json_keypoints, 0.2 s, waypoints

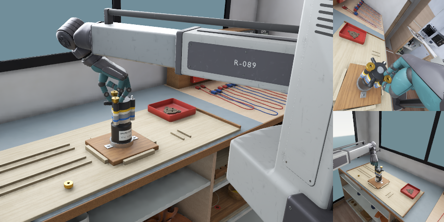R 599 347 200, 1 -1 -100, -12 -99 1, 16, tips 14 32 121, 24 61 123, 6 65 123, -8 29 64, -17 31 57. Base. Camera -399 533 572, 87 -31 -38, -32 -95 3
{"arm": {"points": [596.9, 348.3, 319.9, 600.6, 364.8, 199.7, 596.5, 329.1, 200.1], "thumb": [14.4, 31.9, 121.4], "index": [23.7, 61.1, 122.6], "middle": [6.0, 64.6, 123.0], "ring": [-7.7, 28.6, 64.4], "little": [-17.1, 30.9, 56.8]}, "base": [0.0, 0.0, 0.000]}

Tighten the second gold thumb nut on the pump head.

{"arm": {"points": [597.4, 348.5, 321.0, 599.5, 357.6, 200.9, 597.1, 336.6, 201.1], "thumb": [15.4, 38.9, 119.4], "index": [22.7, 58.1, 121.6], "middle": [6.0, 59.6, 121.1], "ring": [-8.6, 28.7, 62.5], "little": [-16.6, 30.2, 57.7]}, "base": [0.0, -0.1, 0.000]}
